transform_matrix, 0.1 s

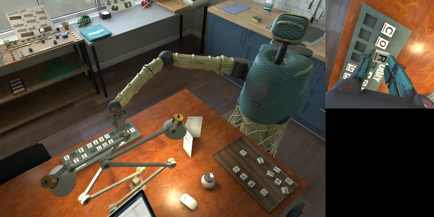R 880 -611 93, -1 1 -100, 3 100 1, 35. Base. Camera 1390 314 1301, -50 -50 -71, -68 73 -3
matrix: -0.999 0.031 -0.009 0.880 0.031 1.000 0.006 -0.611 0.009 0.006 -1.000 0.093; gripper: 0.035
base: 0.000 0.000 0.000

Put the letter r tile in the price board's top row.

matrix: -0.990 0.144 -0.002 0.889 0.144 0.990 0.001 -0.623 0.002 0.001 -1.000 0.072; gripper: 0.021
